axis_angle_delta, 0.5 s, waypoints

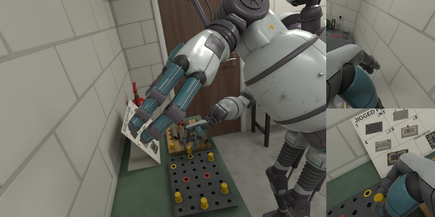R 606 -12 944, 43 70 -57, 85 -52 0, 7, tips 21 39 153, 24 76 155, 9 55 79. L 708 501 1462, 81 -5 -59, -9 -99 -5, 119, tips 21 14 152, 30 -130 154, 6 -130 154. Base. Camera 676 799 1596, 3 -90 -44, -98 7 -19

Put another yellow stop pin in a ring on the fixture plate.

right position: 0.0 0.0 -0.6; rotation: 0.64 0.38 0.67 0.3; gripper: 0.0; thumb: 0.3 2.2 -0.7; index: 0.4 -2.3 -0.8; middle: 0.0 0.0 0.0
left position: 0.1 -0.1 0.0; thumb: 0.0 0.0 0.0; index: 0.0 0.0 0.0; middle: 0.0 0.0 0.0
base: 0.0 0.0 0.0
